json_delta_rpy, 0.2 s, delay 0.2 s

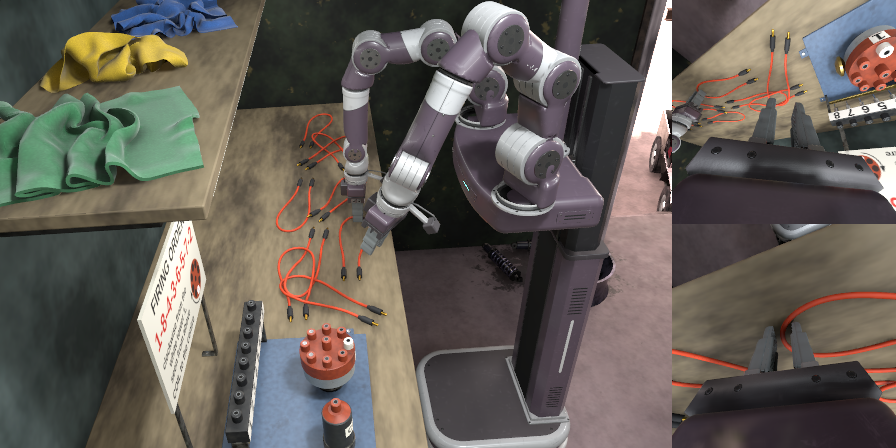R 393 -218 832, 0 0 -100, 13 99 0, 23. L 384 233 1073, 30 -24 -92, 64 77 1, 24. Base. Camera 453 1207 1831, 0 -81 -58, -100 4 -6

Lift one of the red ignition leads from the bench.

{"right": {"position": {"x": 0.1, "y": -0.1, "z": 1.0}, "rotation": {"roll": 0.0, "pitch": 0.1, "yaw": 0.5}, "grip": 0.00}}
